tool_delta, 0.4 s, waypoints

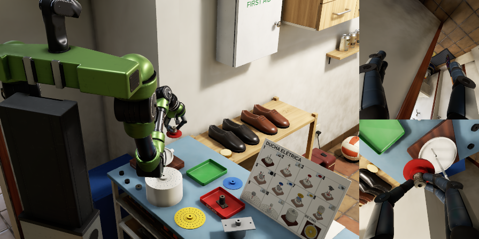R -44 1021 1735, -9 95 29, -97 -2 -23, 18, tips 0 -18 145, 12 16 146, -12 18 147. L -855 1017 1924, -21 88 43, -37 33 -87, 126, tips 0 75 145, 12 -74 147, -12 -74 147. Base. Camera 2129, -1 49 87, 100 2 0

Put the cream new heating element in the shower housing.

R457555473487502461486t500514494i500489496m500488496 L500500501500500500500 B500501500
